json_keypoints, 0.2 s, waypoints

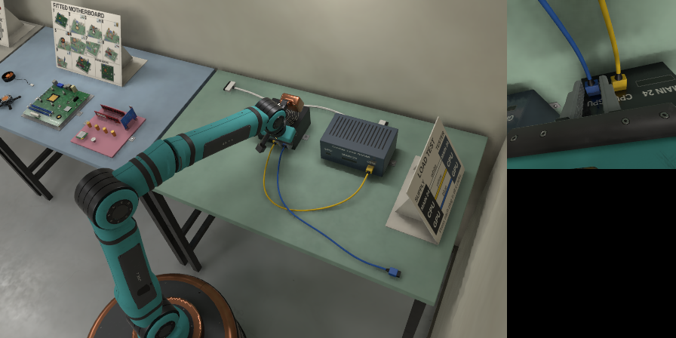R 751 120 48, 28 13 -95, -43 90 0, 25. Base. Camera 200 -759 1227, 27 57 -78, 80 -58 -15
{"arm": {"points": [717.4, 104.7, 161.9, 760.4, 100.0, 47.8, 741.1, 141.0, 47.8]}, "base": [0.0, 0.0, 0.000]}

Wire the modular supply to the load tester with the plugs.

{"arm": {"points": [705.2, 71.3, 201.7, 749.9, 54.3, 87.5, 729.9, 112.3, 87.5]}, "base": [0.3, 0.0, 0.001]}
